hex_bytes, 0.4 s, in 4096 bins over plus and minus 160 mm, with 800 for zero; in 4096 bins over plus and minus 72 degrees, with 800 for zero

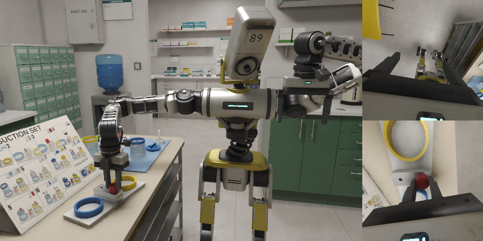R -245 451 833, 0 100 0, 96 0 -28, 31. L 344 188 723, 0 100 0, -98 0 22, 110. Base. Camera 520, 0 25 97, 100 1 0

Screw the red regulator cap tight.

8008008008017FBCF9CF1800800800800800800000800800800
